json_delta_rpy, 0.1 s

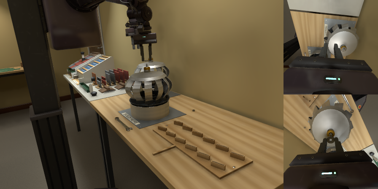R 390 31 1051, 0 0 -100, -82 58 0, 26. L 496 359 1088, 0 0 -100, 100 0 0, 22. Base. Camera -114 -897 1183, 42 86 -29, 88 -46 -8

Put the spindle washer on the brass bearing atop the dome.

{"right": {"position": {"x": -1.0, "y": -2.3, "z": -0.9}, "grip": 0.14}}
